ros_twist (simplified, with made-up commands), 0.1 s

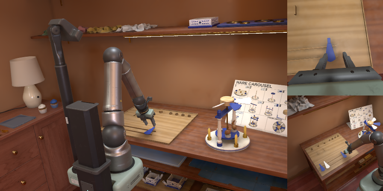R 491 81 865, 41 -2 -91, -1 -100 2, 50. Camera -850 -786 1594, 79 53 -32, 52 -85 -10

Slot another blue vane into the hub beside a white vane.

twist: {linear: {x: 0.001, y: 0.062, z: -0.033}, angular: {x: 0.05, y: -0.02, z: 0.03}}
gripper: {position: 0.050}
